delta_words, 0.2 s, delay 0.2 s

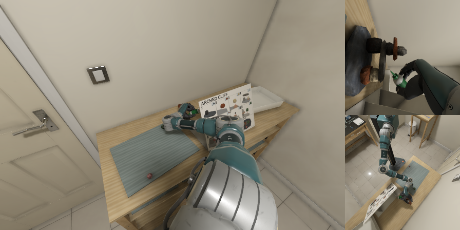R 136 559 660, 87 42 26, -8 -40 91, 25, tips 15 26 124, 24 67 125, 6 66 125, -11 43 56, -22 42 51. Base. Head -57 41. Camera 671, 0 66 75, 100 0 0

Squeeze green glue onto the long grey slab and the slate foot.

R right 2 down 7 away 4 tipaway 0 close 15t501512497i499495499m500494498r500500500l500500500 B500500500 E501500
